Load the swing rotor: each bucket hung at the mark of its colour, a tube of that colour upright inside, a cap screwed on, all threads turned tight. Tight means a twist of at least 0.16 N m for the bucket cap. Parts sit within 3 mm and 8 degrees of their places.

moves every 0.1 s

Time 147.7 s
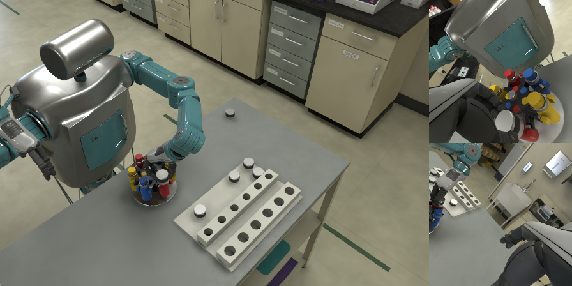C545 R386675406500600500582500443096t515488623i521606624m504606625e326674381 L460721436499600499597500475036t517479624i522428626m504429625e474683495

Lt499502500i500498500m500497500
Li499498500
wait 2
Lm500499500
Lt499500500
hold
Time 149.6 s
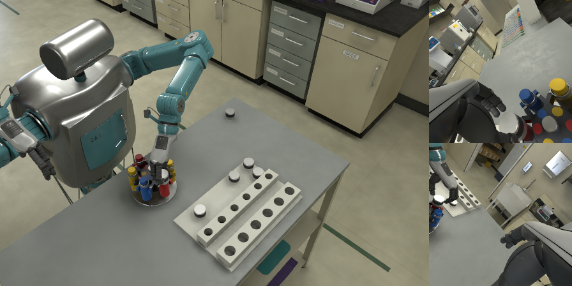C545 R385675406500600500582500443096t515488623i521606624m504606625e326674381 L460718436501600500514500599041t515481624i521425626m504425625e487660528

L500500500499458500500
L500500500499458500500
L499500500500456501500e477481481
L500500500500450501500
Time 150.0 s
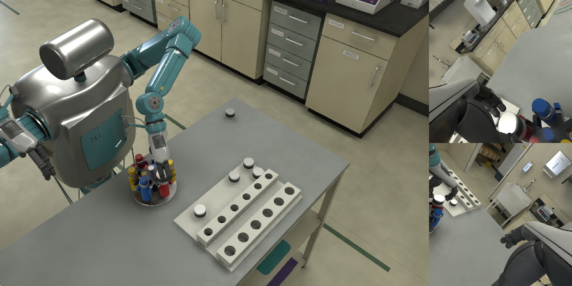C545 R385675406500600500582500443096t515488623i521606624m504606625e326674381 L460719437501600500453500588041t515481624i521425626m504425625e476645523

L500501499500445500500
L499501499499446499500e468494463
L498503499499453499500t500496500i500504500m500503500e483511465
L499506500500465500500t500495500i500506500m500505500e496520472
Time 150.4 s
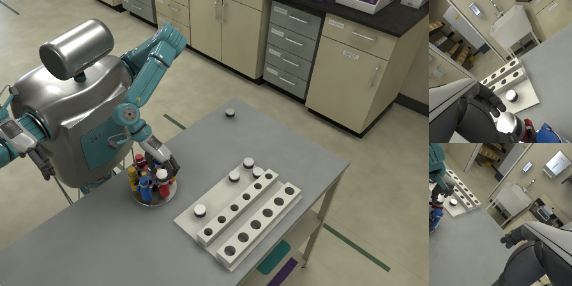C545 R385675405500600500582500443096t515488623i521606624m504606625e326674381 L460719436502600499406502534037t515479624i521428626m504427625e465644509

L500507500501478501500t500495500i500506500m500505500e501519481
L500504501501490500500t499500500i500501500m500505500e501510491
L499503501500500500500t501494499i500505499m500501500e504506498
L499502500500512500500t502482496i499512497m500504498e515509507
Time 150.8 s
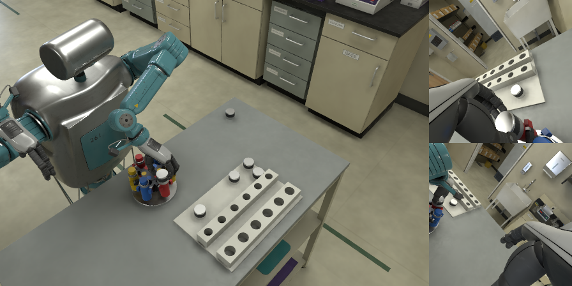C545 R385675405500600500582500443096t515488623i521606624m504606625e326674381 L460721436501600500403501524034t515479625i521430626m504430626e466650504

L500502500500525500500t503472492i499518495m500507497
L501501500501539501500t502471491i499520494m501509497
L500501500501548501500t502471491i499521494m501509497
L501501500500554500500e534516539
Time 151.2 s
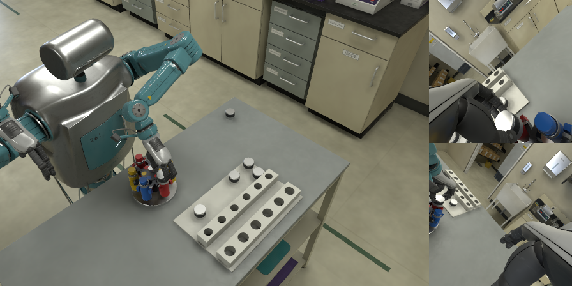C545 R385675406500600500583500443096t515488623i521606624m504606625e326674381 L460721436501600500432500573031t516477624i521431626m504430625e477654514

L500501501500556500500
L501501501500552500500
L501501500499548500500e520525521
L501501500499546500500
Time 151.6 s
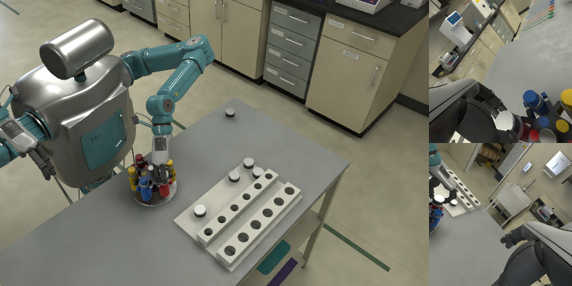C545 R385675406500600500583500443096t515488623i521606624m504606625e326674381 L460721436501600500499500600031t516477624i521431626m504431625e488663527

L501501499499545500500e515540503
L502501498500545501500e512553491
L502501499500547501500
L500501499500547500500
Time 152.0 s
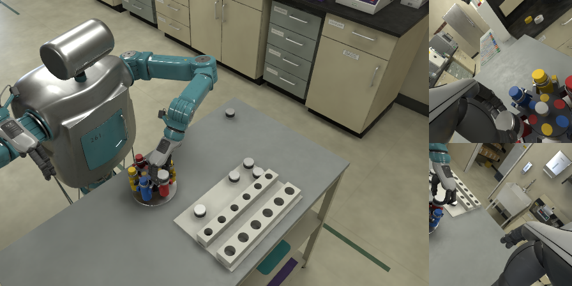C545 R386675405500600500582500443096t515488623i521606624m504606625e326674381 L460721436500600500561500579031t516477624i521431626m504431625e492680524

L500501499499541500500
L500501499499532501500
L500501499499519501500
hold
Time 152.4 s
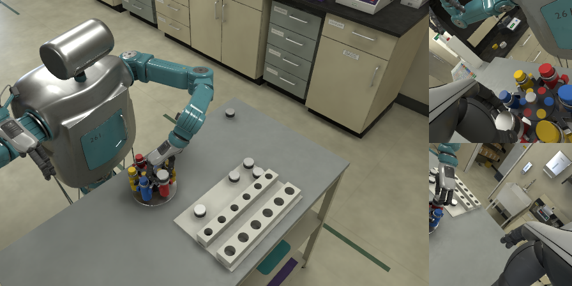C545 R386675406500600500582500443096t515488623i521606624m504606625e326674381 L460721436499600499586501551031t516477624i521431626m504431625e489686515

hold
hold
L500501499500512500500t500471491i500520494
L500501498500524499500
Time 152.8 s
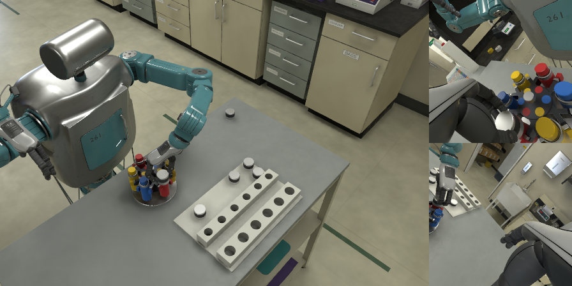C545 R385675406500600500582500443096t515488623i521606624m504606625e326674381 L460721436499600500591501541031t516477624i522431626m504431625e488687513

L500502497500533499500
L500502498499538500500
L499502498500539500500e470490463
L499502499500536500500e470483468
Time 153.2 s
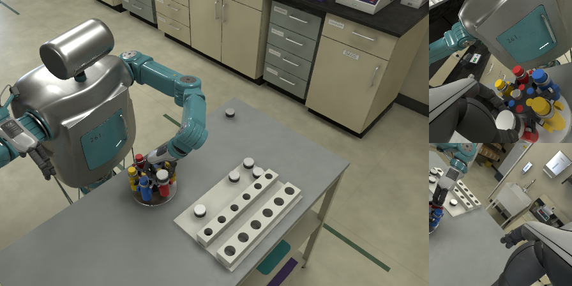C545 R386675406500600500582500443096t515488623i521606624m504606625e326674381 L460721436499600500599501489031t519477625i522431626m504432625e478686499

L499501499500531500500
L500501499499527500500t496472491i498519494m500506498e472492475
L499502499499522500500
L499502499499517499500t493473491e479489485
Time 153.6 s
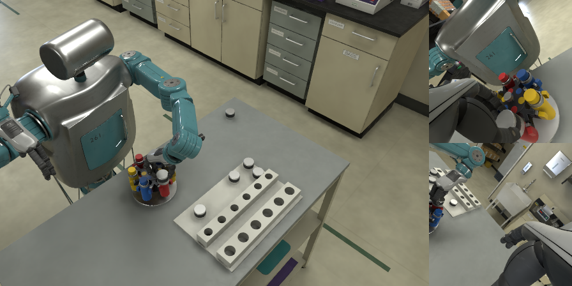C545 R385675406500600500582500443096t515488623i521606624m504606625e326674381 L460721436499600500590501456030t522476624i521431626m503432624e468682490

L500501499500510500500
L500501498500505500500t490473491m501506498
hold
Lt488473491i500520493
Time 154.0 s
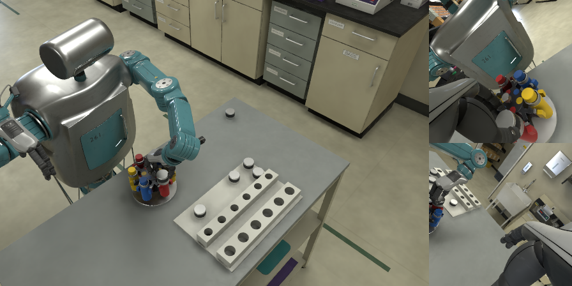C545 R385675406500600500582500443096t515488623i521606624m504606625e325674381 L460721436499600501588501452030t523476624i521430626m504432625e463680487

Lt492480495i500516496m501505499
Lt496493499i500505499m500502500
Lt500501500i500499500m500499500
Li500499500m500499500
L499501499499501500500t499502500i500498500m500498500
Lt499502500i500498500m500497500
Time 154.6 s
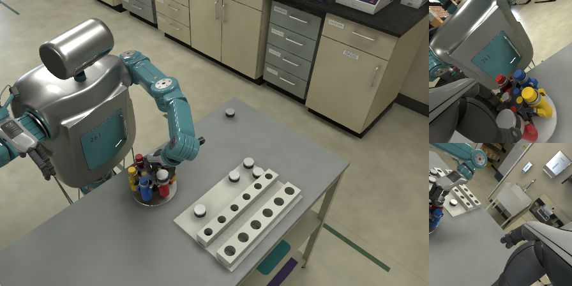C545 R385675405500600500582500443096t515488623i521606624m504606625e325674381 L460721436499600500587501451035t524479624i521428626m503430625e463680487

Lt497504500i500495500m500495500
Lt494504500i500497500
Lt494502500
Lt495500500m501499500
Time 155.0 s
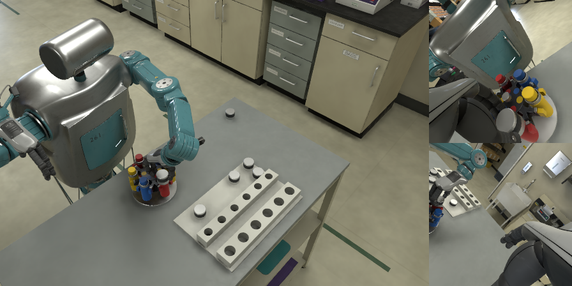C545 R385675405500600500582500443096t515488623i521606624m504606625e325674381 L460721436499600500587501451043t518482624i521424626m503426625e463679487

L500498500500499500500i500501500
L500492500500494500500
L502485499500487500500t499502500i500498499m500497500
L512486494500474500500t499503500m500496500
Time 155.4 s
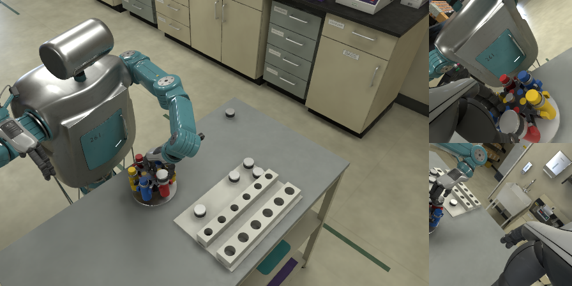C545 R385675405500600500582500443096t515488623i521606624m504606625e325674381 L460718436499600500591500459043t516482624i521424626m504424625e465678489

L521491489500462500500
L527499485500455500500
L530505484500452500500
L530510484499451500500e531500532
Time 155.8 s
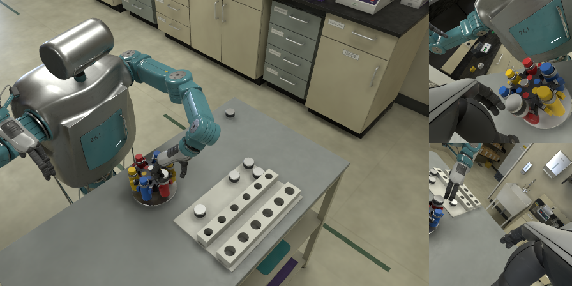C545 R386675405500600500583500443096t515488623i521606624m504606625e325674381 L470717430500600500598500520048t515485624i521422625m504421625e475678497

L529514484499450500500e529497535
L528517485499450500500
L526520486499451500500
L524523487499451500500e512489524
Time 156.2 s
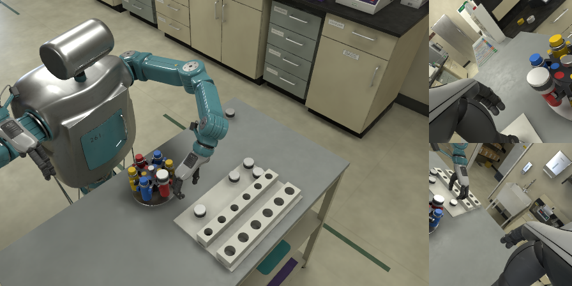C545 R386675405500600500582500443096t515488623i521606624m504606625e326674381 L482723424500600500560500580048t515485624i521422625m504421625e485677510

L521525488499451500500
L516527491499453500500
L511528494500457500500
L507524497500465499500
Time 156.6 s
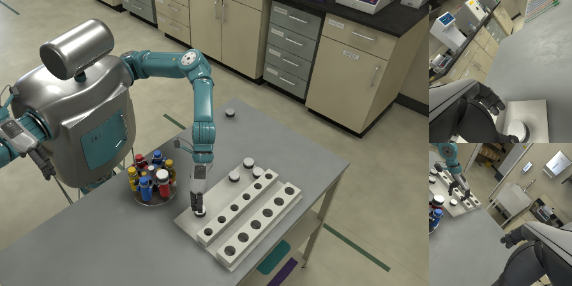C545 R386675406500600500582500443096t515488623i521606624m504606625e326674381 L489735420499600500495500600048t515485624i521422625m504421625e484668513

L503518498500475499500e486484488
L501510500499487499500e494494495
Le498498498
L501501500500499500500
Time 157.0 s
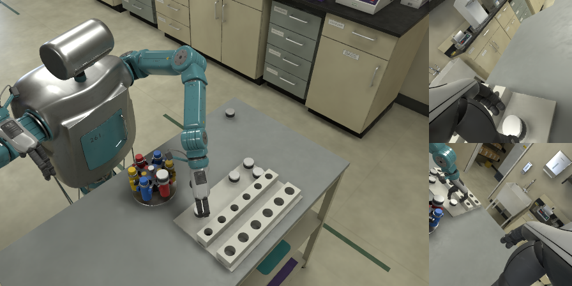C545 R386675405500600500582500443096t515488623i521606624m504606625e326674381 L490739419500600500472500596048t515485624i521422625m504421625e480664510

hold
hold
L500507501e503505500
L500514501t500496500i500502500m500502500e505511501
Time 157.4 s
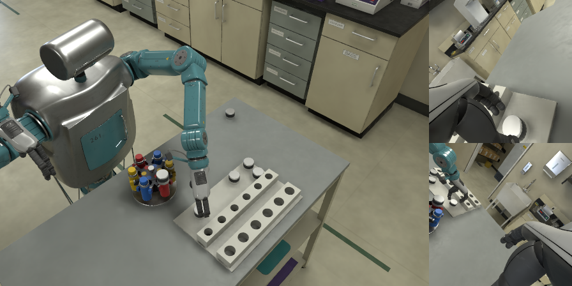C545 R385675406500600500583500443096t515488623i521606624m504606625e326674381 L490740419500600500472500596048t515485624i521422625m504421625e480665510

L500514501t500494500i500508500m500508500e505511501
L500510500i500510500m500511500e504510499
L500505500t500495500i500504500m500504500e503507500
L500503500t500501500i500499500m500501500e503506501
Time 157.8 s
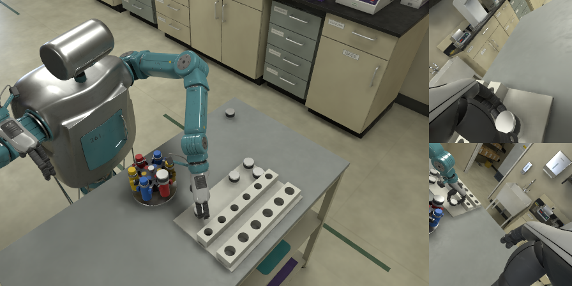C545 R385675405500600500582500443096t515488623i521606624m504606625e326674381 L490745419500600500472500596035t515480625i521429625m504430625e482669510

Lt500490498i500505499m500501499e502503502
Lt501479495i500513497m500506498
Lt502472491i500518495m500509497
Lt503474492
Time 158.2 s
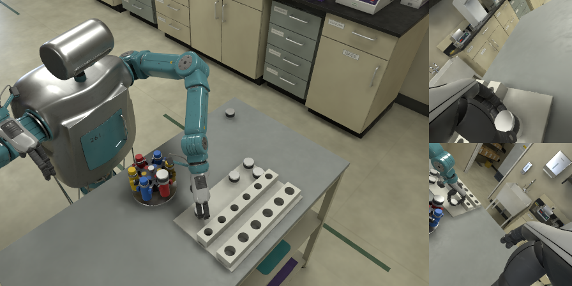C545 R386675405500600500582500443096t515488623i521606624m504606625e326674381 L490745419500600500472500596032t515477624i521430625m504429625e483670510

L500499500t503473492i499518495m500510497
L500497500t503474492e502502502
L500489500500497499500e503501504
L499480501500492500500t503475493i499516496e501494505
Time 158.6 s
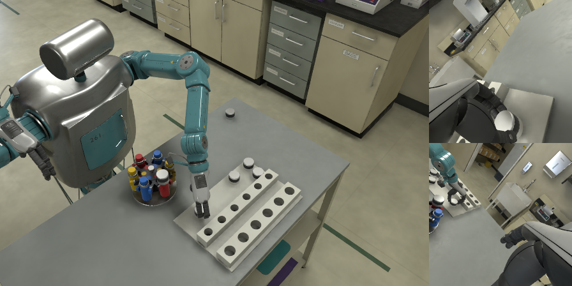C545 R386675405500600500582500443096t515488623i521606624m504606625e326674381 L490743419500600500470500595031t515477624i521430625m504430625e483670511

L497470501500486500500t502477493i499515496m501509498e497486504
L494463501500480500500t502478494m501508498e494483501
L490461502500475500500t502479494i499514496e488477497
L485462504500473500500t502480495i499513497m500507498
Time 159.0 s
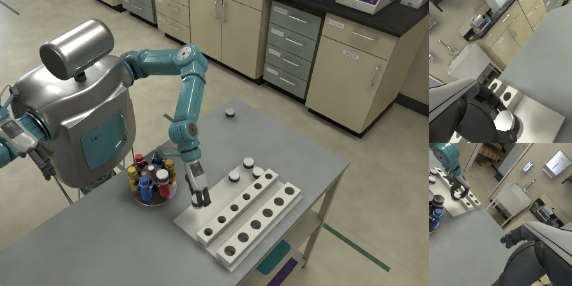C545 R386675405500600500582500443096t515488623i521606624m504606625e326674381 L488729420500600500445500584032t515477624i521430625m504430625e481663512

L478464506500473500500t502481495
L473468507501473500500i500512497
L469473509501473500500t501482496
L466478510500473500500e476484487
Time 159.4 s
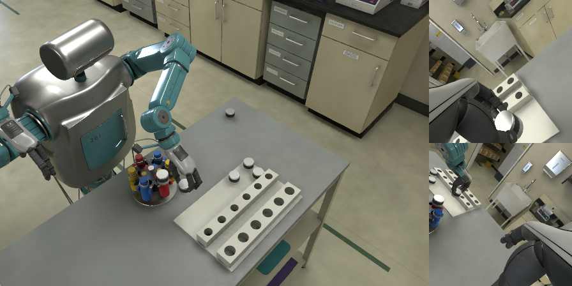C545 R386675405500600500582500443096t515488623i521606624m504606625e326674381 L477715423500600500417500556032t516477624i521430625m504430625e470651508

L463483511500473500500e481495484
L461488511501473500500e483503481
L460494511501473500500e483507479
L460498511501473501500e483511477
